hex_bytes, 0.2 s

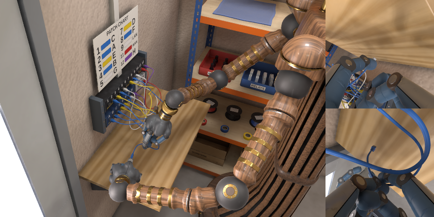R -19 1072 944, -40 90 -16, 77 24 -59, 0, tips 0 11 161, 9 0 178, 0 -25 113, -9 -1 178. L -105 1149 868, 2 58 82, -30 78 -55, 0, tips 0 -33 116, 22 0 179, 0 8 148, -23 0 179. Base. Camera 1254, 3 66 75, 100 -5 0

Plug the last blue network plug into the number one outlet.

800800800800800800FFF8008008008008008008008008008008008007E27808E17A682B782FFF8007FF811800800800800800800800800800800800800
